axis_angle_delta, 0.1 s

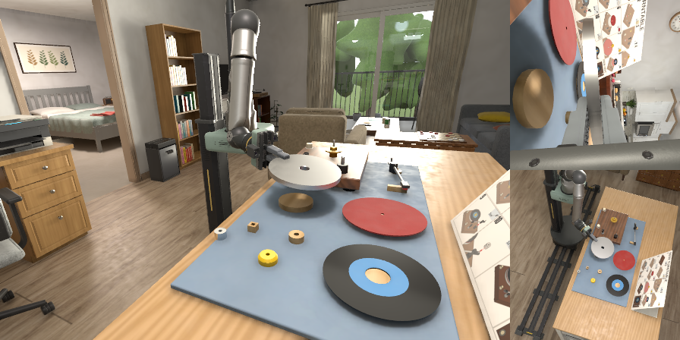R 421 -473 117, 87 -47 -13, 11 -7 99, 12. Base. Camera 663 -1148 343, -41 85 -33, 90 43 -4

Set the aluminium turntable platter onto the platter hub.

position: 1.2 3.9 3.0; rotation: -0.13 -0.30 0.95 8.0; gripper: 0.0
base: 0.0 0.0 0.0
